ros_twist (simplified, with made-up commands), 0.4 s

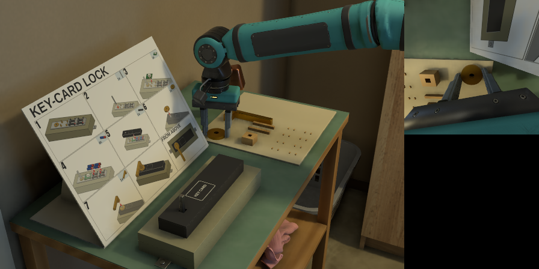R 782 -32 20, -1 0 -100, 99 17 0, 47. Camera 322 1074 701, 36 -79 -50, -92 -40 -2

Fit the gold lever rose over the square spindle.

twist: {linear: {x: -0.005, y: 0.017, z: 0.063}, angular: {x: 0.00, y: 0.01, z: 0.00}}
gripper: {position: 0.037}
